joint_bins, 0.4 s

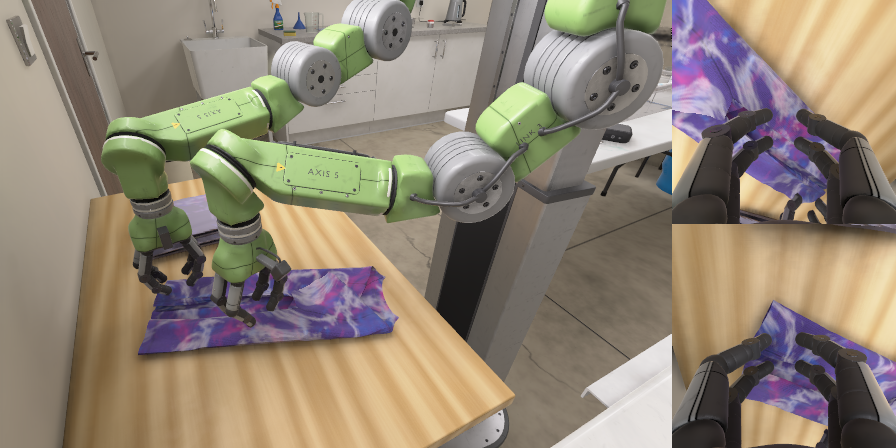R joints -18 20 37 27 149 100 -27, 575 -36 50, 0 0 -100, -97 -24 0, 26, tips 18 -21 147, 18 21 146, -18 21 147, -18 -21 147. L joints -16 -13 42 71 43 -124 -90, 451 90 62, 0 0 -100, 86 51 0, 26, tips 19 21 147, 18 -21 147, -18 -20 147, -18 21 147. Torso joints 804. Base. Camera 465 533 518, -28 -78 -57, -94 33 1

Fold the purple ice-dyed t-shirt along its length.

131 130 127 125 130 124 161 52 128 128 128 128 128 128 128 128 128 128 128 128 131 156 113 109 123 136 91 52 128 128 128 128 128 128 128 128 128 128 128 128 129 128 128 128
